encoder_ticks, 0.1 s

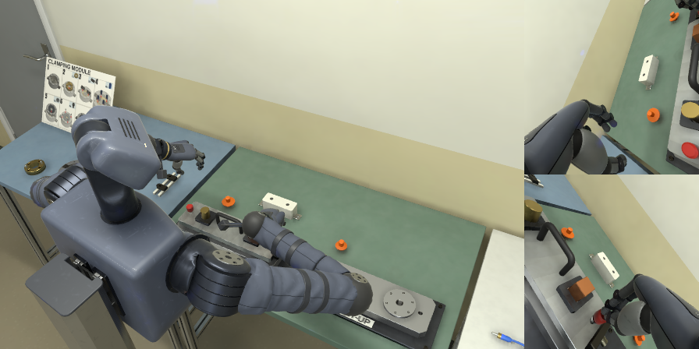R joints 52 35 -84 121 14 -75 60, 459 -44 972, 16 -7 -98, 89 45 11, 0, tips 15 46 123, 23 51 125, 6 50 125, -10 40 59, -21 40 53. L joints 7 57 -12 126 41 -64 2, 491 305 1054, 26 21 -94, -84 53 -12, 45, tips 15 -17 124, 24 -77 125, 6 -77 126, -9 -40 66, -21 -39 60. Torso joints 829. Camera -287 -642 2078, 58 47 -67, 59 -80 -6
2636,2444,1094,3423,2206,1198,2726,0,15,46,123,23,51,125,6,50,125,-10,40,59,-21,40,53,2132,2702,1915,3483,2517,1324,2066,45,15,-17,124,24,-77,125,6,-77,126,-9,-40,66,-21,-39,60,829

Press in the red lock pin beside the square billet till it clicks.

2628,2442,1074,3399,2189,1220,2736,0,18,67,113,20,38,120,6,39,119,-10,40,58,-21,41,52,2137,2701,1913,3479,2520,1322,2064,45,15,-16,124,24,-77,125,6,-77,126,-9,-40,65,-21,-39,60,828
